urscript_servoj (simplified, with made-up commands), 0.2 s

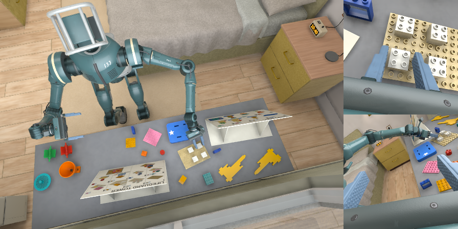R joints 31 30 1 110 -66 85 -23, 415 -139 301, 1 99 -11, 95 -4 -30, 110. L joints 67 67 -86 80 -131 33 49, 607 495 37, 71 16 -69, 22 -98 0, 39. Torso joints 294. Base. Camera 827 287 1256, -36 6 -93, 21 98 -2
right: servoj([0.5428, 0.5301, 0.0146, 1.9280, -1.1469, 1.4833, -0.3944])
right: rq_move(0)
left: servoj([1.1741, 1.1713, -1.5037, 1.3896, -2.2908, 0.5795, 0.8604])
left: rq_move(164)
set_torso([0.294])
set_base([0.000, 0.000, 0.0000])

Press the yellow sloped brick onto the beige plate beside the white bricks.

left: servoj([1.1986, 1.2100, -1.4861, 1.4535, -2.2729, 0.6091, 0.8363])
set_base([0.000, 0.000, 0.0001])
